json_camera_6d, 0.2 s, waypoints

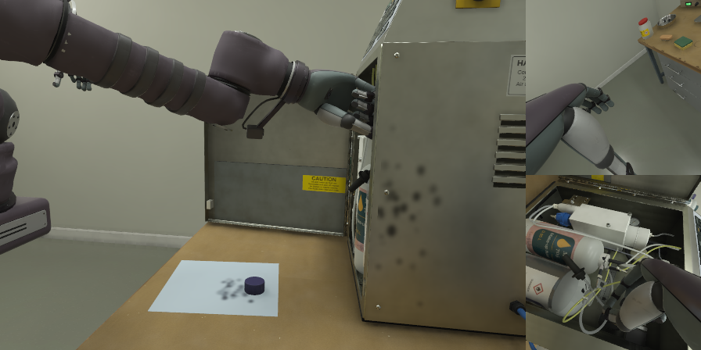R 187 -57 569, 76 53 -38, 54 -18 82, 0, tips 17 38 139, 15 50 141, 6 35 80, -9 33 70, -23 32 63. L -536 -255 1063, -2 98 17, -15 17 -97, 114, tips 15 24 137, 21 -109 141, 4 -109 141, -13 -110 136, -28 -111 118. Camera 309, 2 -99 -17
{"right": {"position": [0.187, -0.057, 0.569], "rotation": [-0.371, 0.829, 0.419, 0.537, -0.176, 0.825], "gripper": 0.000, "thumb": [0.017, 0.038, 0.139], "index": [0.015, 0.050, 0.141], "middle": [0.006, 0.035, 0.080], "ring": [-0.009, 0.033, 0.070], "little": [-0.023, 0.032, 0.063]}, "left": {"position": [-0.536, -0.255, 1.063], "rotation": [0.988, 0.044, -0.150, -0.155, 0.167, -0.974], "gripper": 0.114, "thumb": [0.015, 0.024, 0.137], "index": [0.021, -0.109, 0.141], "middle": [0.004, -0.109, 0.141], "ring": [-0.013, -0.110, 0.136], "little": [-0.028, -0.111, 0.118]}}

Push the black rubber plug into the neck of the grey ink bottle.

{"right": {"position": [0.199, -0.056, 0.561], "rotation": [-0.377, 0.839, 0.393, 0.549, -0.140, 0.824], "gripper": 0.000, "thumb": [0.015, 0.040, 0.139], "index": [0.015, 0.044, 0.141], "middle": [0.006, 0.035, 0.080], "ring": [-0.009, 0.033, 0.070], "little": [-0.023, 0.032, 0.063]}, "left": {"position": [-0.536, -0.255, 1.063], "rotation": [0.988, 0.043, -0.150, -0.155, 0.167, -0.974], "gripper": 0.114, "thumb": [0.015, 0.024, 0.137], "index": [0.021, -0.109, 0.141], "middle": [0.004, -0.109, 0.141], "ring": [-0.013, -0.110, 0.136], "little": [-0.028, -0.111, 0.118]}}
